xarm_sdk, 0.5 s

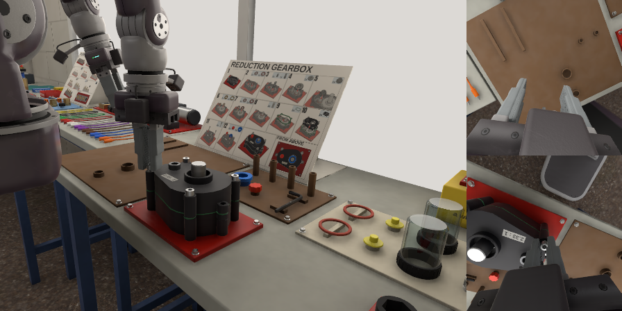R 286 -111 980, 0 -1 -100, -56 83 0, 12. L 374 192 1047, 25 -17 -95, -59 -80 -1, 57. Base. Camera 13 -607 1168, 66 69 -30, 73 -69 3
right.set_servo_cartesian([286.2, -111.3, 979.8, -179.8, -0.3, -145.9])
right.set_gripper_position(109)
left.set_servo_cartesian([374.4, 192.1, 1046.9, -179.6, -17.5, -36.5])
left.set_gripper_position(513)
base.move(0.0, 0.0, 0.0)

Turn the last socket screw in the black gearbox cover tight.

right.set_servo_cartesian([285.9, -111.1, 979.9, -179.8, -0.4, -83.6])
right.set_gripper_position(245)
left.set_servo_cartesian([374.2, 192.1, 1047.0, -179.6, -17.5, -36.5])
base.move(0.1, 0.1, 0.0)
